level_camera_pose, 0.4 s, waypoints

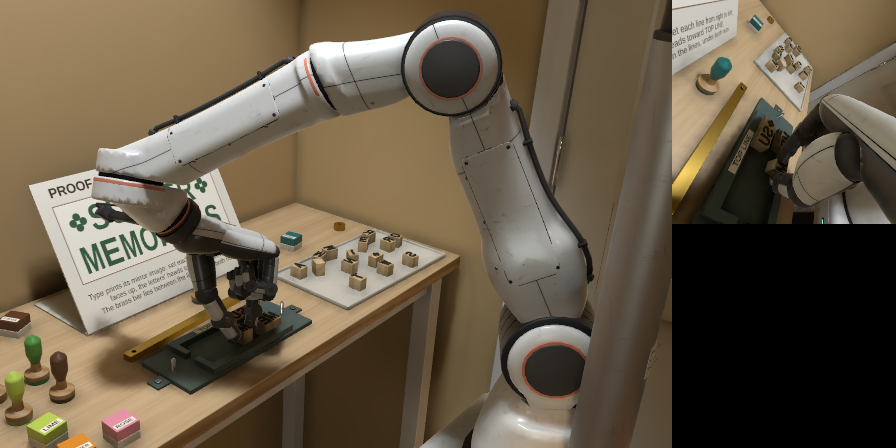R -116 531 907, 20 97 -12, 66 -5 75, 3, tips 20 49 176, 22 83 178, 9 64 89, -14 61 79, -31 59 72. Base. Camera 571, 2 37 93, 100 -5 0
R471633477520597488566495575003t500500500i500500500m500500500r500500500l500500500 B500500500

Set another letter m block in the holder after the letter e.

R472634476520597488566496575000t501509497i501491497l501500501
